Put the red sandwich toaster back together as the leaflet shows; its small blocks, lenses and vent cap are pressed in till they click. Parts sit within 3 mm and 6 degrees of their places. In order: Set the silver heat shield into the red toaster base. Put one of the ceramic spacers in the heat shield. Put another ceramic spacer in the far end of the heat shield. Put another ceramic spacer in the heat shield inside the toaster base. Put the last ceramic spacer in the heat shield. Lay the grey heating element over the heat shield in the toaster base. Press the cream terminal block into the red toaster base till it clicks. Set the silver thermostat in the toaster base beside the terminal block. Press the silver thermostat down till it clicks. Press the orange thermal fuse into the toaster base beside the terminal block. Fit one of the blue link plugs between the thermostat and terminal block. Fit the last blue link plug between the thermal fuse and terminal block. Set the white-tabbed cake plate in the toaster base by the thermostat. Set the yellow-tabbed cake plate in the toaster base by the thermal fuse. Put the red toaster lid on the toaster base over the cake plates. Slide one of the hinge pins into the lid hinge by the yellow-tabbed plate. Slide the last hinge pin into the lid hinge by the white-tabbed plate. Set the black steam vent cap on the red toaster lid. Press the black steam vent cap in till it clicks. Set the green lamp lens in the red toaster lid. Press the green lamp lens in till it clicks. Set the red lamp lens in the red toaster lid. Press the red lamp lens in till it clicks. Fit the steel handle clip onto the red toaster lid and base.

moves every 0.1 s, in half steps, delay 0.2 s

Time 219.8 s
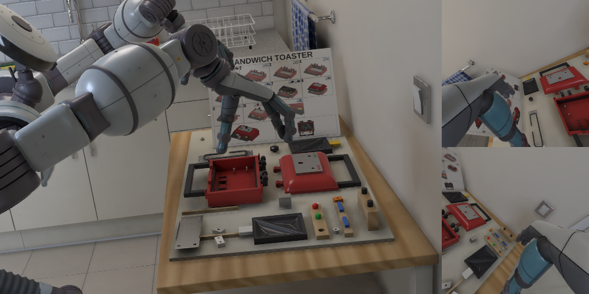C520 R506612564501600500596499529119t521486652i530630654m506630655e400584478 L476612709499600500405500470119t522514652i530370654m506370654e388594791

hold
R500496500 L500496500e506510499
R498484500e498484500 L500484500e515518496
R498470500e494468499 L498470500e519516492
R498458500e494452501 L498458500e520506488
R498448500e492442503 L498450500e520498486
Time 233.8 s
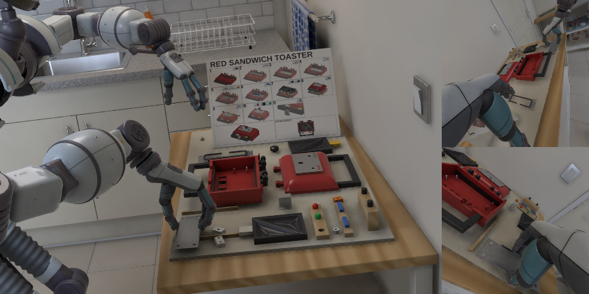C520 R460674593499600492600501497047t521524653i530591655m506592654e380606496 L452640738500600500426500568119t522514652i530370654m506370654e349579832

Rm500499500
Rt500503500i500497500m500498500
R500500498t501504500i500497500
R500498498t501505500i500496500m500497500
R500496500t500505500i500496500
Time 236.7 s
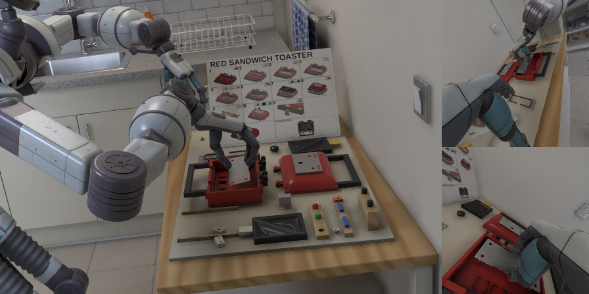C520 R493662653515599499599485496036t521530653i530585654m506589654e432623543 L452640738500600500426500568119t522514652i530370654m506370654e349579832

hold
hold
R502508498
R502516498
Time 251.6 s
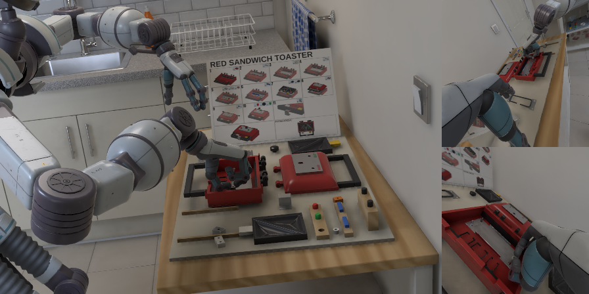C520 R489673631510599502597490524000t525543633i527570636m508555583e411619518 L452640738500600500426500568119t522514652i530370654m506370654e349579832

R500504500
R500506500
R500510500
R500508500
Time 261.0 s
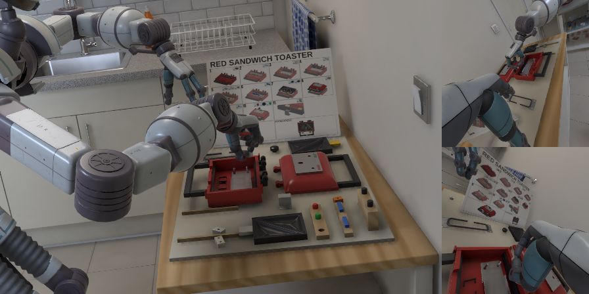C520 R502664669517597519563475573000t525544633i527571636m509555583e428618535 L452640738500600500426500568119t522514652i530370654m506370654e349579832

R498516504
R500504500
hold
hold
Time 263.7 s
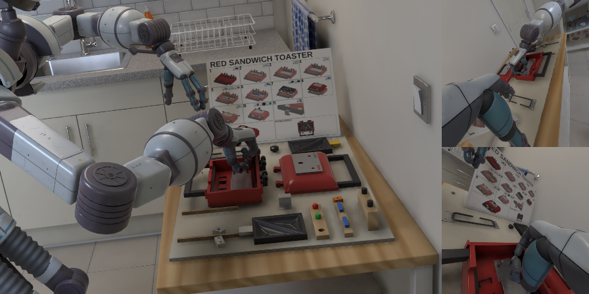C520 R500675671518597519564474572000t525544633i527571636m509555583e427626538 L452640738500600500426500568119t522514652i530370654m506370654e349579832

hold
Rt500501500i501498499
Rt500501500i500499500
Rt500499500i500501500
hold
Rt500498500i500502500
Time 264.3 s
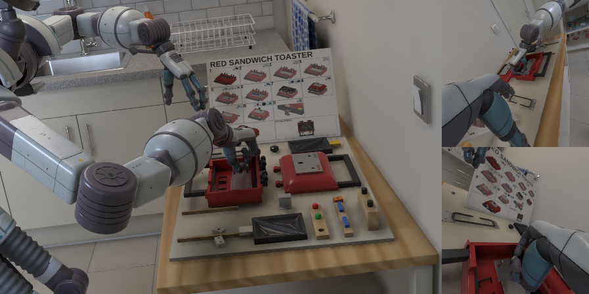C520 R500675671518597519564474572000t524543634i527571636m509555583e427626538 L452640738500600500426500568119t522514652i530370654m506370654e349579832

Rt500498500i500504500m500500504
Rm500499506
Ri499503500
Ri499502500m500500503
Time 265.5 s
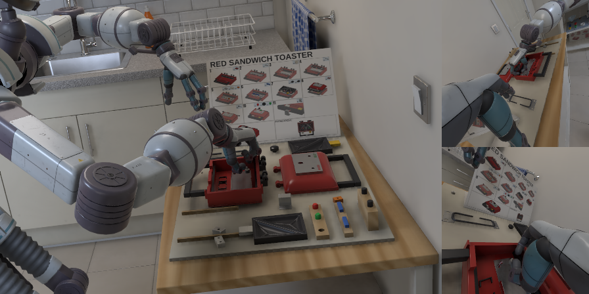C520 R500675671518597519564474572003t524541633i526576635m509554590e427626538 L452640738500600500426500568119t522514652i530370654m506370654e349579832

Li494500499m502551443
Lm502522458
hold
Lm500501494
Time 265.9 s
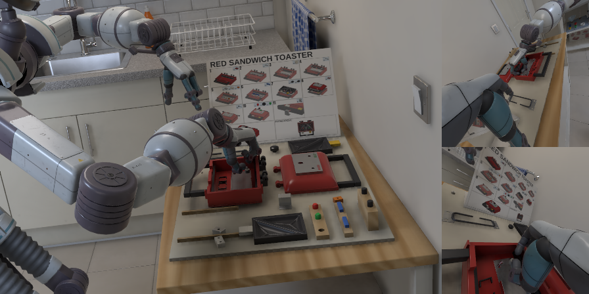C520 R500675671518597519564474572003t524541633i527575635m509554590e427626538 L452640738500600500426500568088t522514652i523371653m507439614e349579832

Lm500500498
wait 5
Ri500500501
hold
R498490498 L498504502500498500500t500497501i500511502
R496468494 L495512508500494500500t500493501i500514502
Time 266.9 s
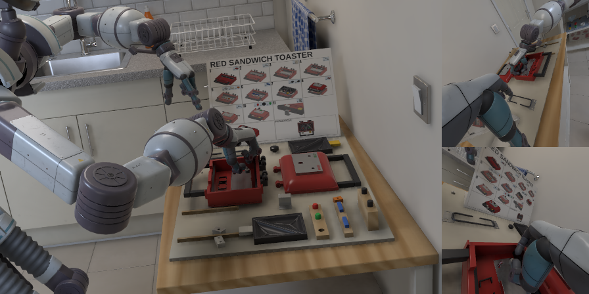C520 R500675671518597519564474572003t524541634i526575636m509554590e427626538 L452640738500600500426500568085t522514652i522371653m508445593e349579832

R490456477498500502500m500500501 L493520514500490500500t500490501i500515501
R476460448496502504500i500500499m500500502e481460454 L491526517500486498500t500489500i500512500
R463470425496504506500e465458437 L489532519500484498500t500490500i500511500
R458472415496504506500m500500502e453460430 L486538521498482498500t500490500i500511496
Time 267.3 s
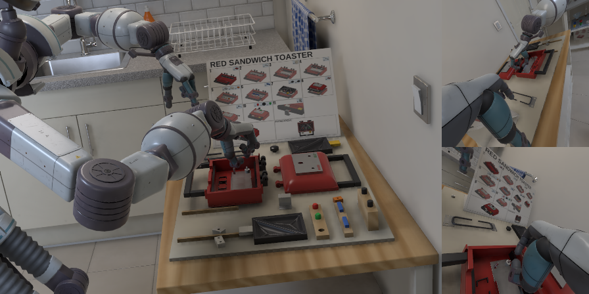C520 R498668668517597518565475572003t524541633i527575636m509554591e427623536 L451643740500600500423500563069t522505653i522386654m508445593e347578832

R457474411496502506500e445460430 L488540523498482496500t500490500i501510490
R457474409496502506500e439458429 L490540527500482496500t500490499i502510485
R457474409496504506500e437456433 L492540527500480498500t500490493i502509485
R457476411493504508500 L494538526500480498500t502488486i502509491
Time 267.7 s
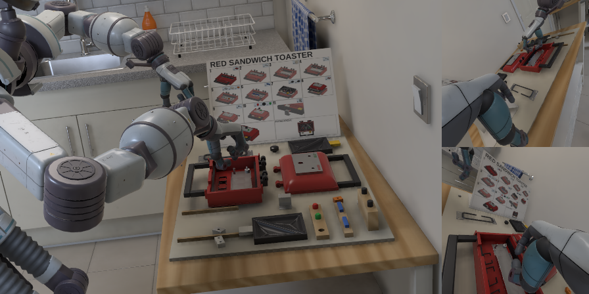C520 R489662649514598515567479571003t524541634i527575635m509554593e417615522 L448651745502600499415502553049t522493653i523402647m508445593e341574832

R457474409493504508500 L494536522498480498500t502489482i501509496
R457474409496502506500 L496534522498480498500t501491486i501509499
R457474409496502506500 L501530520500480498500t500492493i501505500
R457474409493504508500 L503530520500480498500t500491498i501505500
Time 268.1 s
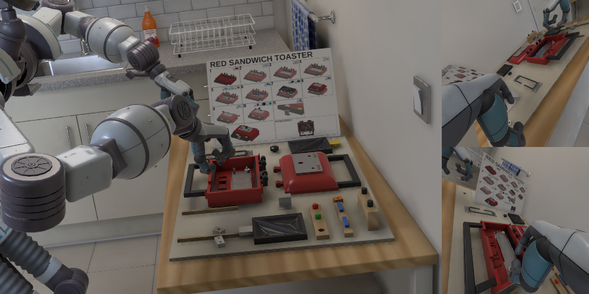C520 R480656630511599511570484569003t524541634i527575635m509554593e402606507 L447659750503600498408504539027t524477637i525414635m508445593e338571832

R457474411493504508500 L504528520500480496500t500492500i500504500
R457476411496504506500e411450457 L504528520500480496500t500494500i500503500
R457474409496504506500 L509526519500480498500t500498500
R457474407493502508500 L515528519500480498500t500498500
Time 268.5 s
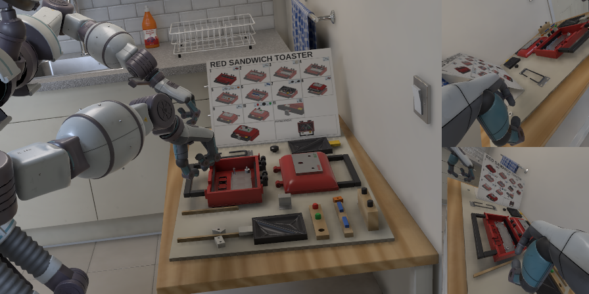C520 R470650610508599507572489568003t524541634i527575635m509554593e384597496 L448665754506600499403506525014t524468633i526420635m508446593e337572832

R457474409493502508500 L521528520500480498500t500498500
R457474409496504506500 L527528518502480498500t500499499i500503499
R459474411496504506500 L531522516502480496500t501493497i501508497m500500497
R460476417495504508500 L531516514500482496500t500498500i500499500m501500500
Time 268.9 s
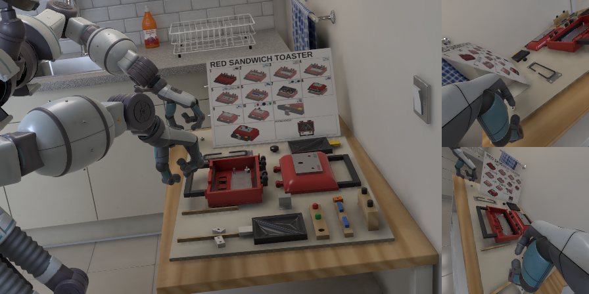C520 R460645591504600504574494567003t524541634i527575635m509554593e364587489 L452671759507600499401507510011t524465634i526420635m508446593e340575832

R467478429496502506500 L531512512500484498500i499497501m500500501
R474484446496502504500 L529510508502486498500
R484492467 L526506504502488498500
R495498486 L522504504500492498500
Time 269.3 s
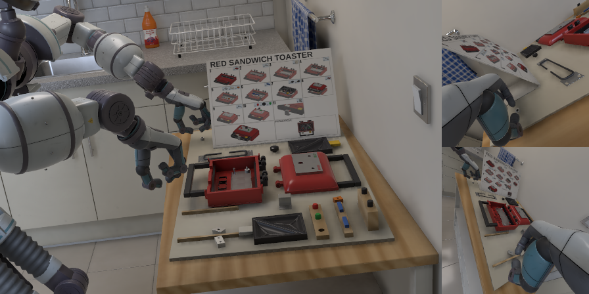C520 R452639574502600501576498565003t524541634i527575635m509554593e345580486 L458675762509600500400509497008t524462633i526421635m509446593e345580832

R500500496 L514502503500496500500
R500500500500500502500
hold
hold
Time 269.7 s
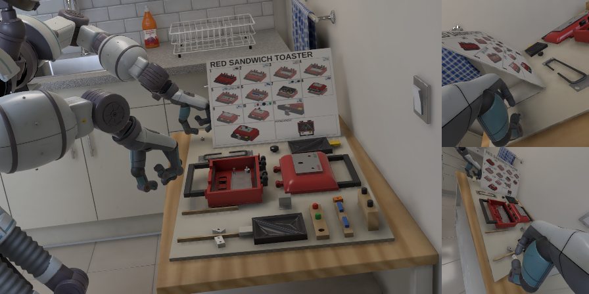C520 R450639571501600500576500564003t524541634i527575635m509554593e341578486 L462676762510600501401510492009t524462633i526421635m508446593e349583832

hold
hold
L502510500
L502520500500500498500
L500524498
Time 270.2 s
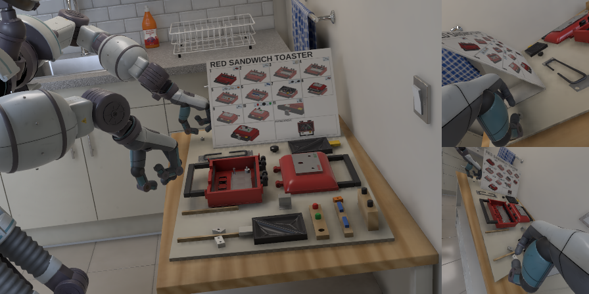C520 R450639571500600500576500564003t524541634i527575635m509554593e341578486 L462676762510600501401510492009t524462633i526421635m508446593e349583832

L500522498
L500514500
hold
hold
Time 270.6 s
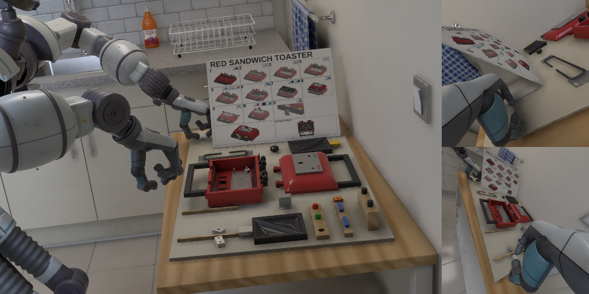C520 R450639571500600500576500564003t524541634i527575635m509554593e341578486 L462680762511599501401511492009t524462633i526421635m508446593e350585832

hold
Lt500496500i500504500
Lt500495500i501505500
Li501505500
Lt500497500i501505500
Lt500498500i500505500
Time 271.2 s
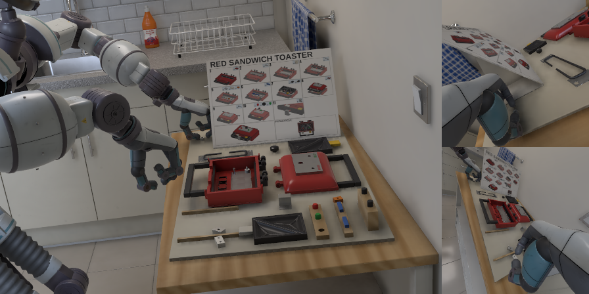C520 R450639571500600500576500564003t524541634i527575635m509554593e341578486 L462681762511599501401511492005t524459633i526423635m508446593e351585832

Lt500497500i500505500
Lt500497500i500505500
Lt500500499i500501499
Lt501498498i501503498m500500497
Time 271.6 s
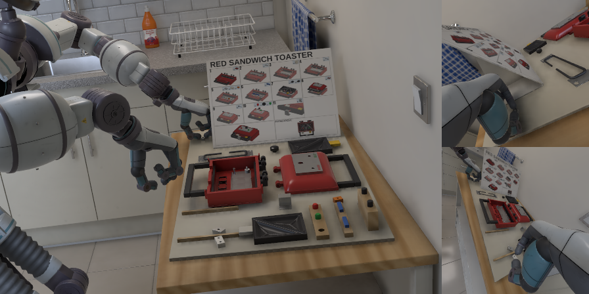C520 R450639571500600500576500564003t524541634i527575635m509554593e341578486 L462681762511599501401511492000t524457634i527429636m508446593e351585832

Lm500501496
L500500500t500497499
L500498500m500500496
L500496500m500500496
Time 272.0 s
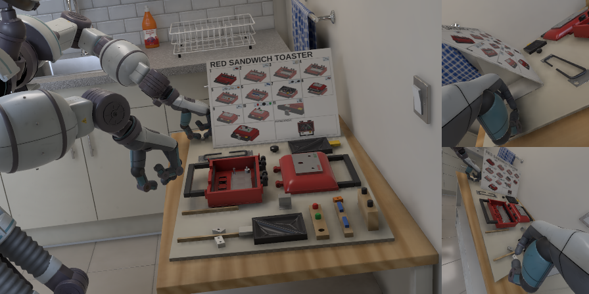C520 R450639571500600500576500564003t524541634i527575635m509554593e341578486 L462681762511599501401511492000t524457633i527430635m508446591e351585832

L502494500t500498499
L500492500m500500498
L500488500
L490486497
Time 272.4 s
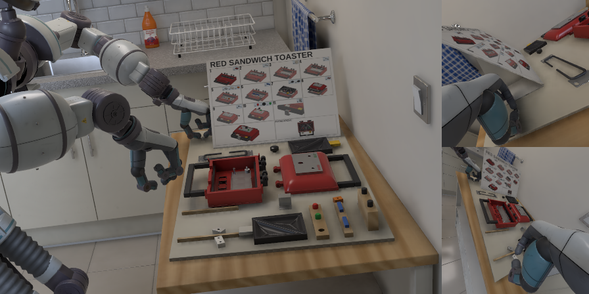C520 R450639571500600500576500564003t524541634i527575635m509554593e341578486 L462680762511599501401511492000t524456633i527430635m508446586e350585832

L476486496500498500500
L455488489
L436488477500496500500
L443484454500494500500
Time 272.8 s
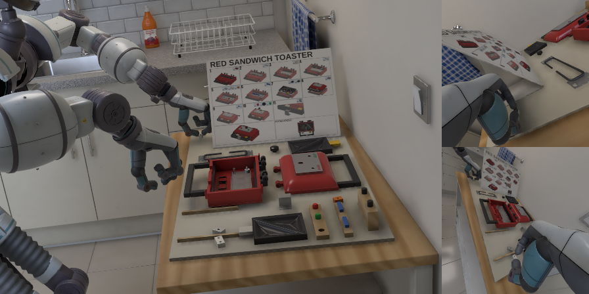C520 R450639571500600500576500564003t524541634i527575635m509554593e341578486 L460677762511599502401511491000t524457633i527430635m508446585e348583832

L478478424500494500500
L511476405500494500500
L536478398e600582483
L545478401502496502500e616584473
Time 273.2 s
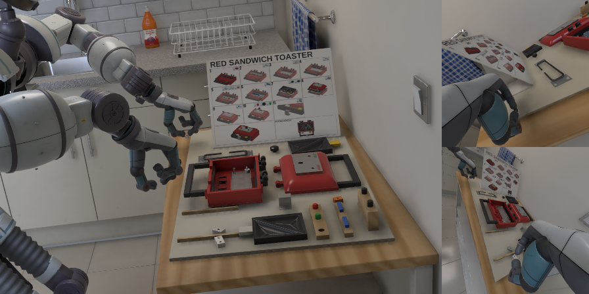C520 R450639571500600500576500564003t524541634i527575635m509554593e341578486 L450673752511599502401511488000t524457633i528430635m508446585e348583832

L549478403502496502500t501497499e623582461
L549480403500496500500i500503499m500499499e622578451
L549482403500496500500e621574443
L551484406500494500500t500498499i500502499e619566433
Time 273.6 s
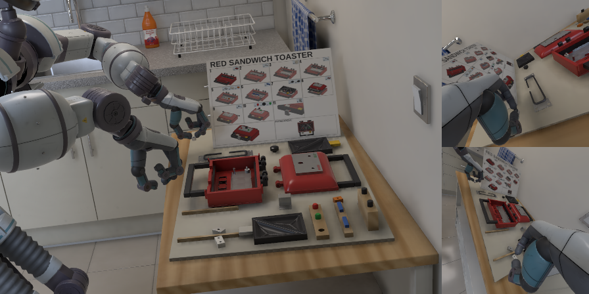C520 R450639571500600500576500564003t524541634i527575635m509554593e341578486 L459669731510599502402511484000t524457633i528430635m508446585e371600826

L553486406e614558424
L555488406500496498500m500501501e608552418
L553490406500496498500e603546413
R500500500 L553492406502496500500e599538409
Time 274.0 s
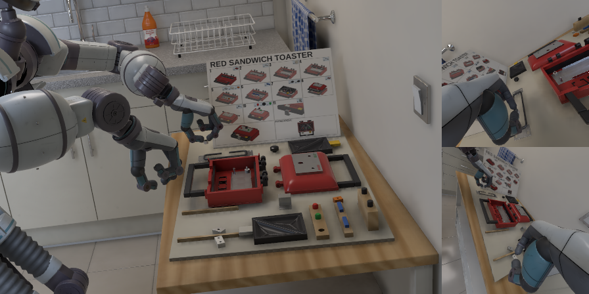C520 R450639571500600500576500564003t524541634i527575635m509554593e341578486 L470665710510599502402510481000t524457633i527430636m508445584e396614813

L555490406502494500500e593530407
L555494410500494498500e581524410
L550502418500496498500e566522417
L537516437e545522435
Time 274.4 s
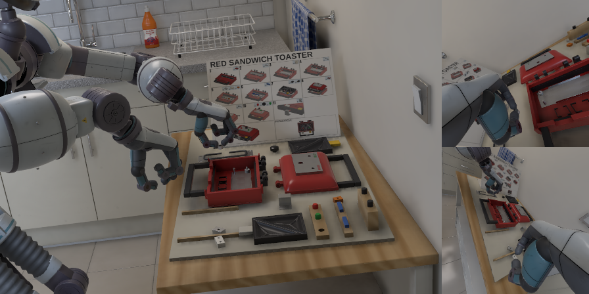C520 R450639571500600500576500564003t524541634i527575635m509554593e341578486 L481663690510599503403510477000t524457633i527430636m508446585e418623793

L521530463e519520463
L507530486e501514488
Lt501497499i501503499
hold
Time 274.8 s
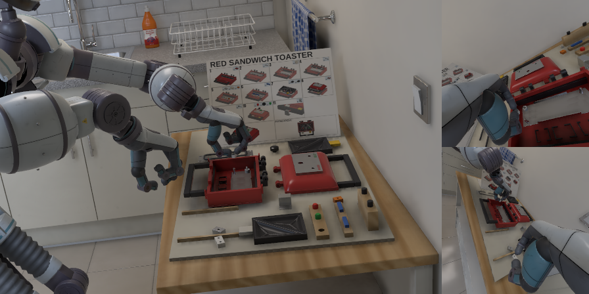C520 R450639571500600500576500564003t524541634i527575635m509554593e341578486 L490666676510599504404511475000t524457633i527430636m508446585e428627779

L500502500i500502499
Lt500498499
hold
hold
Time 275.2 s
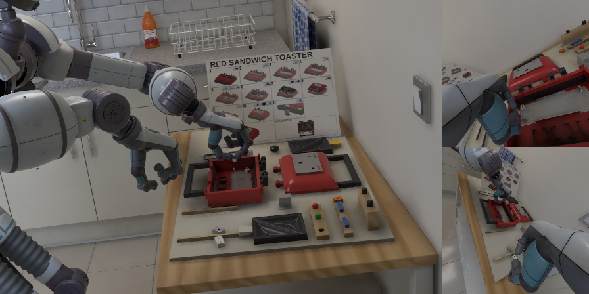C520 R450639571500600500576500564003t524541634i527575635m509554593e341578486 L490668676511599504404511475000t524456633i527430636m508446585e428628779

L496508500498498500500
L494518500
L492522499
L494518502
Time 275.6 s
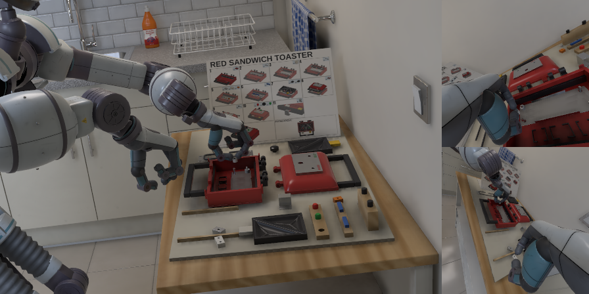C520 R450639571500600500576500564003t524541634i527575635m509554593e341578486 L490669676511599503404511475000t524457633i527430636m508446585e428628779

L496512500500500502500
hold
L500500500
hold
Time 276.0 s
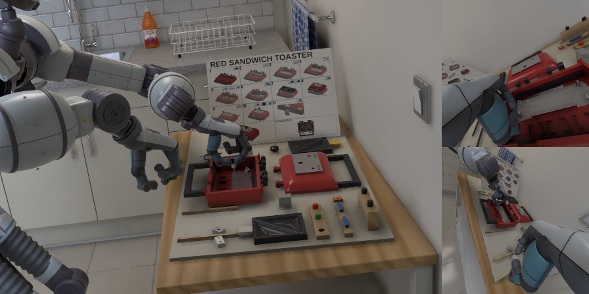C520 R450639571500600500576500564003t524541634i527575635m509554593e341578486 L488673676510599503404510475000t524457633i527430636m508446585e426631779

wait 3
L500502502500502498500
hold
hold
L500504500
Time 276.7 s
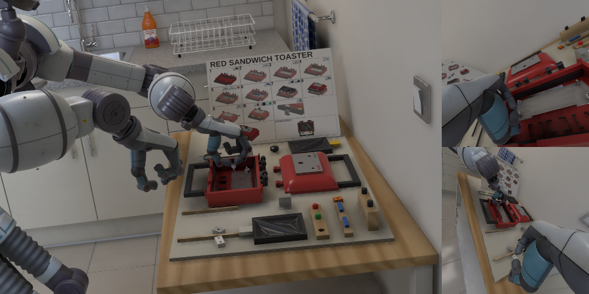C520 R450639571500600500576500564003t524541634i527575635m509554593e341578486 L489673676510599503404511475000t524457633i527430636m508446585e426631779

hold
L500506500
L500508500
L500510500
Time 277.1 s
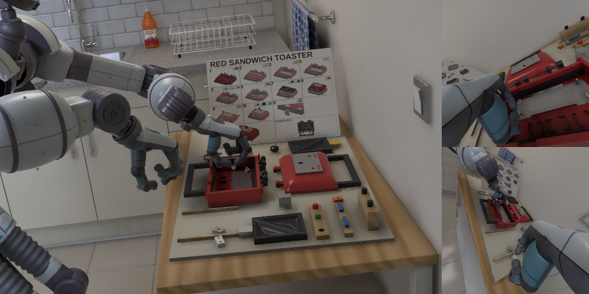C520 R450639571500600500576500564003t524541634i527575635m509554593e341578486 L489673676511599503404511475000t524457633i527430636m508446585e426631779

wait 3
Lt500499499i500501499
Lt500499500i500501500
Lt500501500i500499500
hold
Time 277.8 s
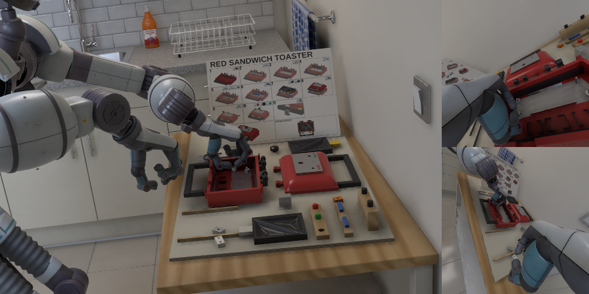C520 R450639571500600500576500564003t524541634i527575635m509554593e341578486 L488675676510599503404511475000t524457633i527430636m508446585e425632779

Lt500502500i500498500
Lt500503500i499495500m500500503
Lt500501500
Lm500500506
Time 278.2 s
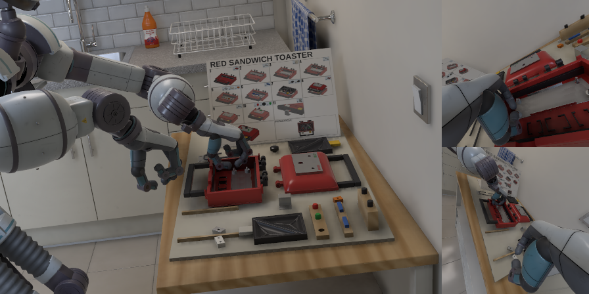C520 R450639571500600500576500564003t524541634i527575635m509554593e341578486 L489675676511599503404511475000t524458633i527429636m508446585e425632779

hold
hold
Li500501500m500499502
hold
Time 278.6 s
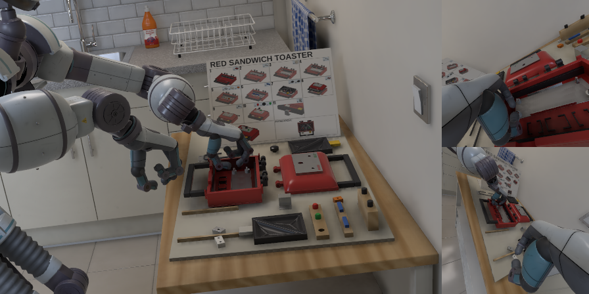C520 R450639571500600500576500564003t524541634i527575635m509554593e341578486 L489675676511599503404511475003t524459633i526424636m508446591e425632779

Lm500500501
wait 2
L504474496t500503500i500497500e512484497
L513450489t500504500i500496500e523474490
L536446471500504502500
L560460450500506504500
